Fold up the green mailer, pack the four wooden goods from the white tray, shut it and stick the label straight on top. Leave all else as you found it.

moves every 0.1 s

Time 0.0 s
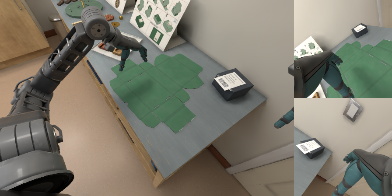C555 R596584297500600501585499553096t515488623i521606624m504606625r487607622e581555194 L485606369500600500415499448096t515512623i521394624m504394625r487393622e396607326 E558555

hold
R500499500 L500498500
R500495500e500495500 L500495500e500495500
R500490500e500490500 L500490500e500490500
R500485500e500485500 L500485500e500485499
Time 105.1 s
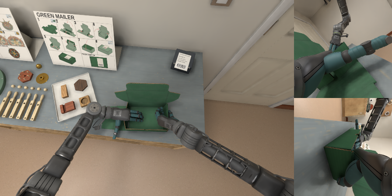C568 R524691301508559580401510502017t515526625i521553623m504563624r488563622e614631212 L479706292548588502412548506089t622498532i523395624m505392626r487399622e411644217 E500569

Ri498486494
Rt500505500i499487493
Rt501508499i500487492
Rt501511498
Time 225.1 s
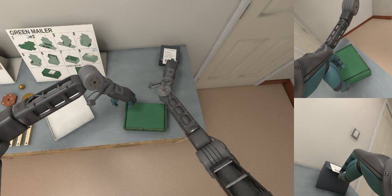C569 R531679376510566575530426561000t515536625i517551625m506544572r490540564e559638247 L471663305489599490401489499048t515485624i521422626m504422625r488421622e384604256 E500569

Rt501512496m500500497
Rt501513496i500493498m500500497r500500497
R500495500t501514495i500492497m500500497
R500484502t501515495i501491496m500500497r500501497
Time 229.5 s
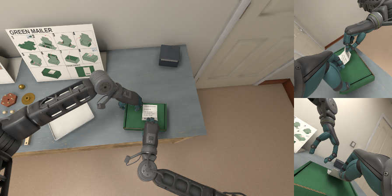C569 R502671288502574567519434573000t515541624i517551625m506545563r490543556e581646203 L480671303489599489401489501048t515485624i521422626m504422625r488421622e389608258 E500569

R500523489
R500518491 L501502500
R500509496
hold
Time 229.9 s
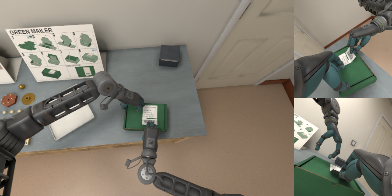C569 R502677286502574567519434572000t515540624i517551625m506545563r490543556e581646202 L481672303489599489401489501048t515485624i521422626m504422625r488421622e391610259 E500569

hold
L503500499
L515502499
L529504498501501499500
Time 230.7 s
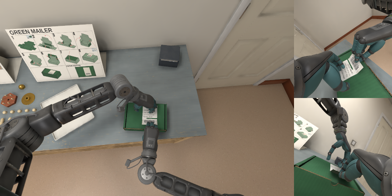C569 R502677286502574567519434573000t516540624i517551625m506545563r490543556e581646202 L496676302489599490401490502048t515485624i521422626m504422625r488421622e401614263 E500569

L503516500
L501513500
L499509500
hold
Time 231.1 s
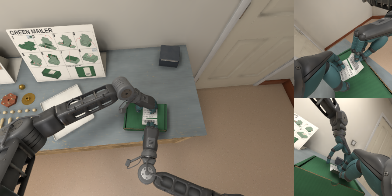C569 R502677286502574567519434573000t515540624i517551625m506545563r490543556e581646202 L498679302491599491400491502046t515485624i521423625m505425624r488423621e403616262 E500569

Lm499495502
Lr499497501
Rt502510496i502490496 L497508499i499499500m498494503
R499500499t501503499i501497499 L497509500m498493503
Rt500499500i500501500 L497510500i499498500r499496501
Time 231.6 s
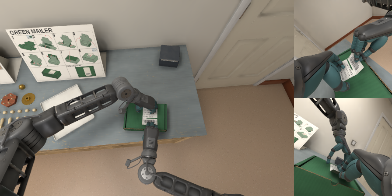C569 R502677286503574567519434573000t515540624i517551625m506545563r490543556e581646202 L498679302492599491400492502046t515485624i521423625m504425624r487423621e403616262 E500569

Rt500497500i499503500 Lm498492503
R499500499t500495500i499505500 Li500498500m498491504r500495501
R499500495t500490500i498513500m500498504r500498504 Li500498500m498490504
R499500490t501489500i499510500m500499504r500499505 Lm499489504r499494501
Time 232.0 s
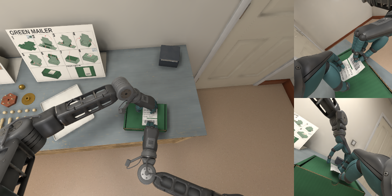C569 R502677286503574567519434572001t515535624i516556625m506545564r490543556e581646202 L498679302492599491400492502046t515485624i521422625m504425624r488423621e403616262 E500569

R499500482t501490499i499507500m500500505r500500506 Lr499494501
R498498475t500492499m500500503r500499506 Lm498488504
R497497471t499493500m500498505 Li500501500m498488504
R497496469r500498504 Lm497487504
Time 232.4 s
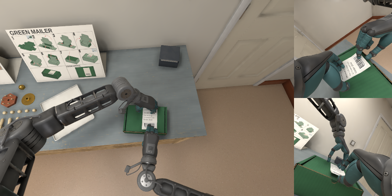C569 R497675280502574567519434572010t516528623i515563625m506544569r490541564e578644200 L494677304492599491400492503047t515485624i521421625m504424624r487419622e399615264 E500569

R500498481t499496501m500500505 Lr499499500
Rt500504501m500500502r500500501 Lm498487504
Rt500506500m500501502 Lr500500501
Lm498486504r500501500
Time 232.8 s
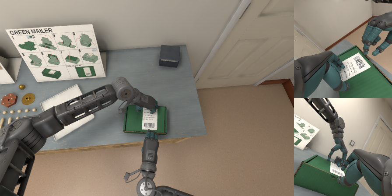C569 R501676274502574567519434573011t515527624i515563625m506543573r490540566e582645196 L498679302492599491400492502047t515485624i521422625m504423624r487418622e403616262 E500569

R503499499t500503500 L496510498m498486505
R519493497 L496501492m498485505r500502500
R539487494499499499500e540486497 L496492484499500503500
R553485496496496498500e557476499 L499493471502501502500
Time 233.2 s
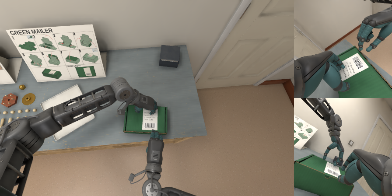C569 R505672274502575567519434573008t515530624i515563625m506543574r490540566e586641196 L493676301491599491400491502053t515485624i521422625m502412629r487420622e397614263 E500569

R556487501493492497500e565466504 L500497466505500501500m501499499r500501500
R553491510488486496500e570455514 L499507476504500501500m502509498
R551495517484481494500e571445524 L499514490m502511497
R551497522482478494500e568433531 L500512499m501509497
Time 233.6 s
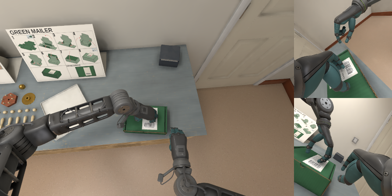C569 R531670275496584554500446584008t515530624i515563625m506543574r490540566e618625200 L497679290490599497400491502051t515485624i521422625m504416627r487421622e397617258 E500569

R549498521481477494500 L497507499m500507498
R548499519480477493500 L495498494500500501500
R545498518481479493500 L496490489501500501500m500505500
R530498512488487496500 L498490481503500501500m500501501
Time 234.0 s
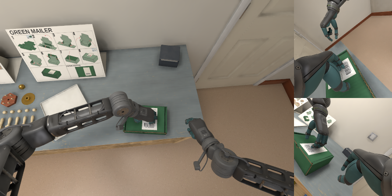C569 R550669283492596527467472590008t515530624i515563625m506543574r490540566e638594212 L496677288491600498400491502048t515485624i521422625m504423624r487421622e395616256 E500569

L499499476505500501500m500499501
R500502499 L498510480
L499514492
L501510501
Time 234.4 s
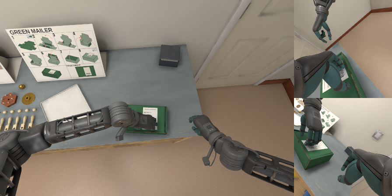C569 R553669284491597523463476590008t515530624i515563625m506543574r490540566e640589213 L496679281490599502401490502047t515485624i521422625m504423625r487421622e393617253 E500569

L500505500500500500500m500499500
hold
Li500498501m500497501
L498502500i500497501m500497501
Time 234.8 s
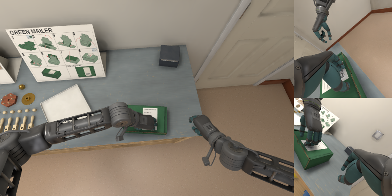C569 R553669284491597523463476590008t515530624i515563625m506543574r490540566e640590213 L496680281491600502400491502046t515485624i521424625m504423625r487421622e393618253 E500569

L498491500m500496501
L497478500500499501500
L490470502501494499500m500499500e485486499
L480473503502488497500i500501500m500501500
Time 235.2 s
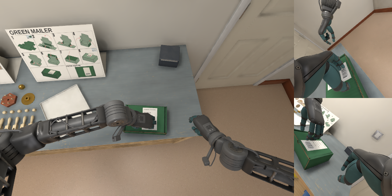C569 R553669284491597523463476590008t515530624i515563625m506543574r490540566e640590213 L493671281491600503400491496049t515485624i521421626m504420626r487421622e390615253 E500569

L466485504503481494500
L457496505504476492500
L452502505504474492500
L452502506504473492500
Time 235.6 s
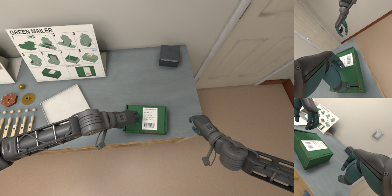C569 R553669284491597523463476590008t515530624i515563625m506543574r490540566e640589213 L476669284500600507407503463048t515485624i521422626m504421626r487421622e374608238 E500569

L453502506504473492500
L452503505504473492500
L452503505504473492500
L453503505505472492500
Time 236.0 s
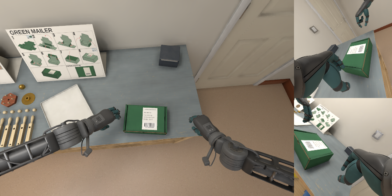C569 R553669284491597523463476590008t515530624i515563625m506543574r490540566e640590213 L456670286508599514430515431048t515485624i521422626m504421626r487421622e363597221 E500569

L453503506505472492500
L457503505504475492500
L473501504503484494500
L490500501
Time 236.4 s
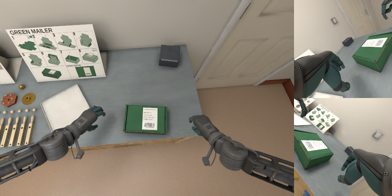C569 R553669284491597523463476590008t515530624i515563625m506543574r490540566e640590213 L442670288512597522454525415048t515485624i521422626m504421626r487421622e359588211 E500569

hold
hold
L514501503497510504500
L529500505495520506500
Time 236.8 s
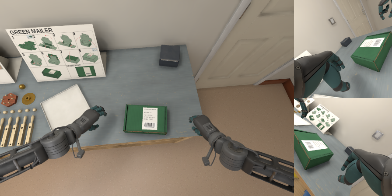C569 R553669284491597523463476590008t515530624i515563625m506543574r490540566e640590213 L446671289511598518446521418048t515485624i521422626m504421626r487421622e359589212 E500569

L539498507494526507500
L538498505494527507500
L538498505494527507500
L537498505494527507500
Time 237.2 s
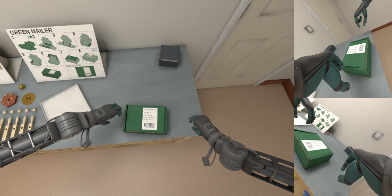C569 R553669284492597523463476590008t515530624i515563625m506543574r490540566e640590213 L461670291506600507418509443048t515485624i521422626m504421626r487421622e364598225 E500569

L538499505493527507500
L538499505493526507500
L538498505494526507500
L538499504494526507500e536512546
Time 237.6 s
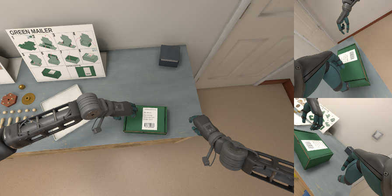C569 R553669284492597523463476590008t515530624i515563625m506543574r490540566e640590213 L477669292496600497403496477048t515485624i521422626m504421626r487421622e376606244 E500569

L537504504495524506500
L534510504495520505500
L526518501497512503500
L516523500499505501500
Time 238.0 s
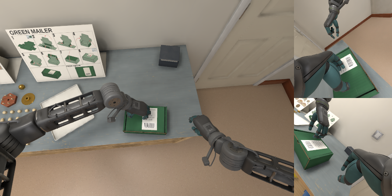C569 R553669284492597523463476590008t515530624i515563625m506543574r490540566e639590212 L489675293489599494401489502048t515485624i521422626m504421626r487421622e391611258 E500569

L507523499
L502519500
L500511500
Lm500498501
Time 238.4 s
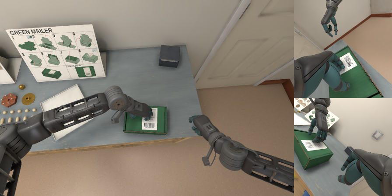C569 R553669284492597523463476590008t515530624i515563625m506543574r490540566e640590213 L491679293490599494400491502046t515485624i521423626m504424624r487421622e394614258 E500569

hold
Li500498500m500496502r501500500
hold
Lm499495502
L497505499m499494502
L497493499r500499499
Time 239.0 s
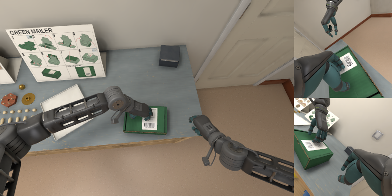C569 R553669284491597523463476590008t515530624i515563625m506543574r490540566e640590213 L491679293491599494400491502047t515485624i521422625m504423624r488421622e393614257 E500569

L496480499500498502500i500498500m499493503
L490471499501493500500m500498501
L480473499502487498500i500501500m500502499r500500501
L468485497504480495500i500501500m501504499
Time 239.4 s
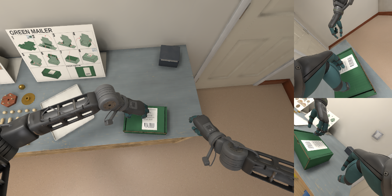C569 R553669284491597523463476590008t515530624i515563625m506543574r490540566e640590213 L485669293492600495401492489049t515485624i521421625m504420626r488420621e387610255 E500569

L461496495506476494500
L457502494506473493500
L458502495506473493500
L458502495506473493500
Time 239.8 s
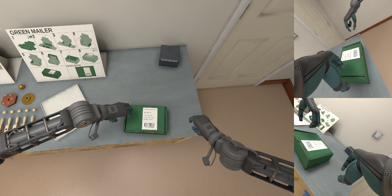C569 R553669284491597523463476590008t515530624i515563625m506543574r490540566e640590213 L468669291503600503412504453048t515485624i521422625m504422626r488421622e371603237 E500569

L458502495507473493500
L458503494507472493500
L458503494506473493500
L458502495506473493500
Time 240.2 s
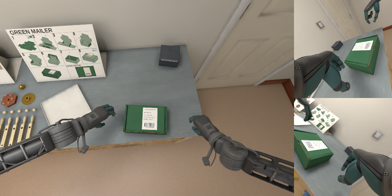C569 R553669284491597523463476590008t515530624i515563625m506543574r490540566e640590213 L450670289509599514438517424048t515485624i521422625m504422626r488421622e361594219 E500569

L461502496506475493500
L477501496504484495500
L492501499502493498500
hold
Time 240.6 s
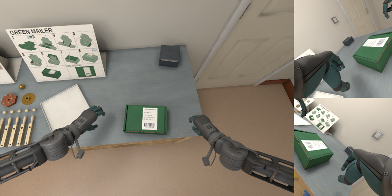C569 R553669284491597523463476590008t515530624i515563625m506543574r490540566e640590213 L442670288511597521455524414048t515485624i521422625m504422626r488421622e359588212 E500569

hold
hold
hold
hold
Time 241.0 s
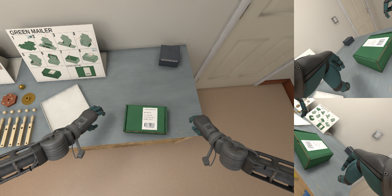C569 R553669284491597523463476590008t515530624i515563625m506543574r490540566e640590213 L442671288511597521455524414048t515485624i521422625m504422626r488421622e359588212 E500569

hold
hold
hold
hold
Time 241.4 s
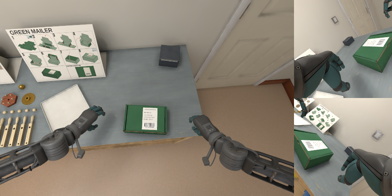C569 R553669284491597523463476590008t515530624i515563625m506543574r490540566e640590213 L442671288511597521455524414048t515485624i521422625m504422626r488421622e359588212 E500569

done
